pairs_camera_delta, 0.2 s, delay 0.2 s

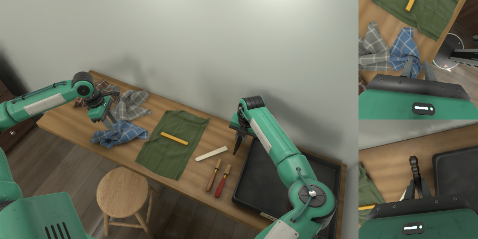R 256 79 1030, 0 60 80, 90 35 -27, 18. L -265 20 987, 31 68 67, -13 72 -68, 31. Base. Camera 927, 0 -60 -80

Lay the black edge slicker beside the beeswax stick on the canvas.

R: position x=-23 y=-9 z=-9 rotation rx=+0.3 ry=+8.0 rz=+10.4 grip=-5 | L: position x=+0 y=+0 z=+0 | base forward=+0 left=+0 turn_left=+0.0
